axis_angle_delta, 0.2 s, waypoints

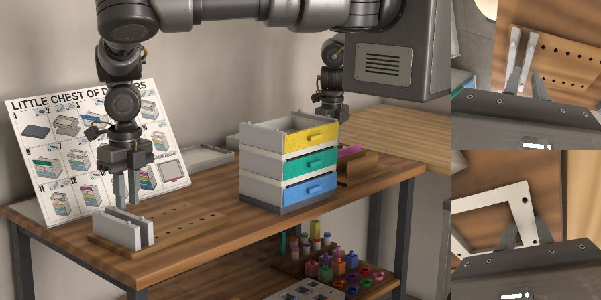R 549 -421 795, -1 0 -100, -9 -100 0, 38. L 458 454 875, 0 0 -100, 0 -100 0, 24. Camera -587 1286 1361, 65 -71 -28, -74 -68 0

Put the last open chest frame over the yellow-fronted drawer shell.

right position: 0.0 0.0 0.0; gripper: 0.0
left position: 0.0 0.0 0.0
